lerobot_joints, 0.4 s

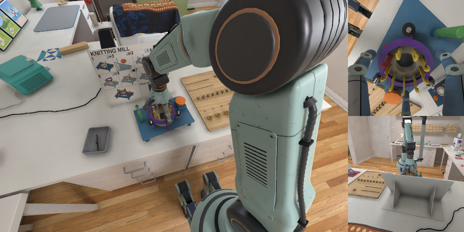R joints -16 17 103 -4 50 8, 438 130 116, -1 0 -100, 98 18 -1, 140, tips 0 -78 147, 67 39 147, -67 39 148. Torso joints 154. Camera 50 189 642, 53 -16 -83, -30 -96 0
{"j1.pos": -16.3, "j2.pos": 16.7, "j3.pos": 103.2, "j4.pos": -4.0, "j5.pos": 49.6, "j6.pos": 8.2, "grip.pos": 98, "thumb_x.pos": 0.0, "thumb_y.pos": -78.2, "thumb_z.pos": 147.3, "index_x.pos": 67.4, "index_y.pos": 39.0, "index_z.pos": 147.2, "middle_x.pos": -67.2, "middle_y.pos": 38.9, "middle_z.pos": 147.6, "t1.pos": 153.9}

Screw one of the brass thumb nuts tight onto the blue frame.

{"j1.pos": -11.6, "j2.pos": 9.4, "j3.pos": 103.7, "j4.pos": -2.6, "j5.pos": 55.9, "j6.pos": -3.8, "grip.pos": 76, "thumb_x.pos": 0.0, "thumb_y.pos": -64.6, "thumb_z.pos": 146.3, "index_x.pos": 50.9, "index_y.pos": 29.1, "index_z.pos": 146.4, "middle_x.pos": -50.9, "middle_y.pos": 29.5, "middle_z.pos": 146.6, "t1.pos": 153.9}
